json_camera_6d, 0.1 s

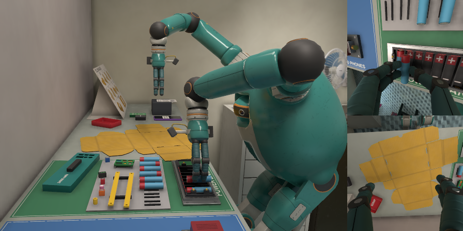R -66 -108 1293, -3 98 22, 10 22 -97, 126, tips 0 -75 146, 12 74 147, -12 74 147. L 66 160 841, 1 99 -13, -10 13 99, 13, tips 0 15 145, 12 -15 146, -12 -14 147. Base. Camera 386, 3 -98 -22
{"right": {"position": [-0.066, -0.108, 1.293], "rotation": [0.994, 0.004, 0.107, 0.104, 0.218, -0.971], "gripper": 0.126, "thumb": [0.000, -0.075, 0.146], "index": [0.012, 0.074, 0.147], "middle": [-0.012, 0.074, 0.147]}, "left": {"position": [0.066, 0.160, 0.841], "rotation": [-0.995, -0.005, -0.103, -0.103, 0.129, 0.986], "gripper": 0.013, "thumb": [0.000, 0.015, 0.145], "index": [0.012, -0.015, 0.146], "middle": [-0.012, -0.014, 0.147]}, "base": [0.000, 0.000, 0.000]}

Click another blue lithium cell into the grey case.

{"right": {"position": [-0.065, -0.108, 1.293], "rotation": [0.994, 0.004, 0.108, 0.104, 0.218, -0.970], "gripper": 0.126, "thumb": [0.000, -0.075, 0.146], "index": [0.012, 0.074, 0.147], "middle": [-0.012, 0.074, 0.147]}, "left": {"position": [0.065, 0.163, 0.841], "rotation": [-0.995, 0.002, -0.103, -0.102, 0.129, 0.986], "gripper": 0.000, "thumb": [0.000, 0.007, 0.142], "index": [0.012, -0.008, 0.144], "middle": [-0.012, -0.007, 0.144]}, "base": [0.000, 0.000, 0.000]}
